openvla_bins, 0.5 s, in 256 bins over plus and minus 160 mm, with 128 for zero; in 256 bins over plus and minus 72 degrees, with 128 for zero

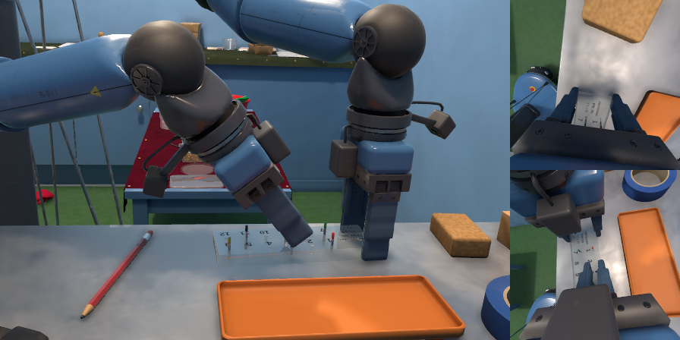R 43 63 553, 57 73 37, 18 33 -93, 13. L 128 77 596, -5 95 32, 18 33 -93, 60. Camera 276, 4 -95 -32

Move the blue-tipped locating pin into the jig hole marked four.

128 130 129 128 128 128 0 128 128 128 128 128 128 135
